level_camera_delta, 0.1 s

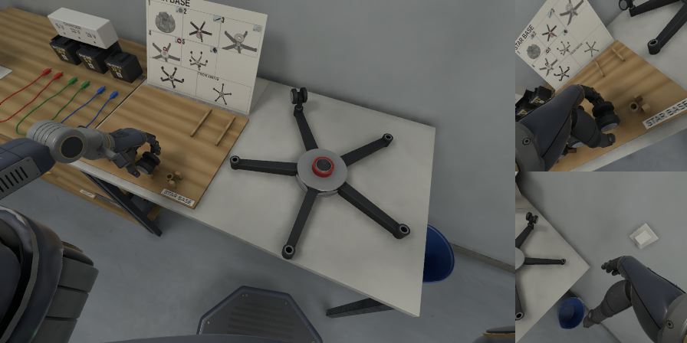R 488 257 289, 0 100 0, 16 0 99, 96, tips 15 -12 123, 21 106 124, 4 106 125, -13 107 122, -28 104 102. L -305 570 387, 0 100 0, -40 0 -92, 66, tips 15 -6 125, 23 -87 126, 6 -88 126, -10 -41 66, -22 -39 59. Base. Head 9 58. Camera 640, 0 85 53, 100 0 0

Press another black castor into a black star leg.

R500500500500500500500 L500500500500500500486t500491500i500509500m500510500r500500500l500500499 B500500500
